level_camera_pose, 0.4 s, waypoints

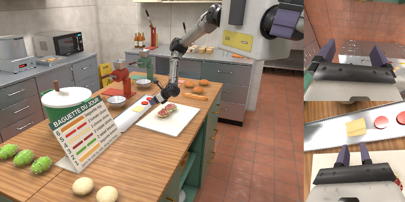R -3 642 1411, -72 60 34, 43 0 90, 30. L 285 68 522, -15 99 4, 53 5 85, 94. Base. Camera 732, 0 41 91, 100 1 0
R499660603428560534543500590030 L571517381485599504553505585094 B500500500

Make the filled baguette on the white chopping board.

R487662619425559529536500593030
